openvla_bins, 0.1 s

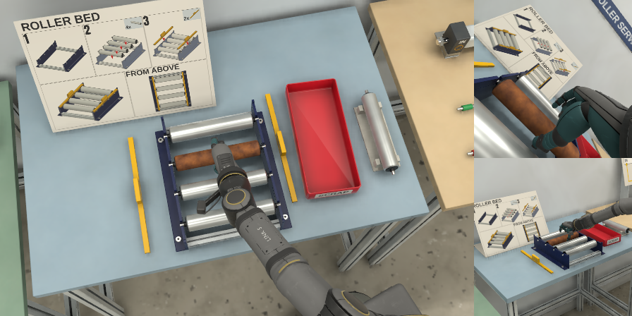R -43 -5 1293, -9 -2 100, -19 -98 -4, 40, tips 13 3 105, 12 75 105, 5 37 62. Camera 1284, 1 -38 -93

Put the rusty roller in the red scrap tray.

128 128 134 128 128 128 111 128 126 128 128 130 128 128 128 129
